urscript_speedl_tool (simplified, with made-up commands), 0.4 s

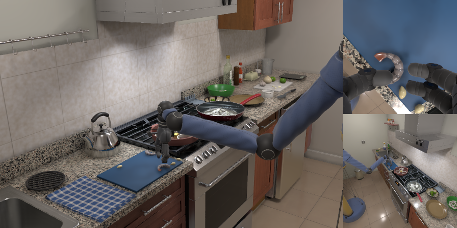R -65 814 1693, -9 100 2, -22 -4 97, 21, tips 0 -22 158, 15 21 160, -15 21 160. Base. Camera 1780, -1 32 95, 100 3 0

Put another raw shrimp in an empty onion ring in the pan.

speedl(in_tool([-0.004, -0.007, 0.056, 0.00, 0.00, 0.00]), a=5)
rq_move(210)
set_thumb([0.000, -0.007, 0.000])
set_index([0.000, 0.007, 0.000])
set_middle([0.000, 0.007, 0.000])
set_base([0.000, 0.000, 0.000])
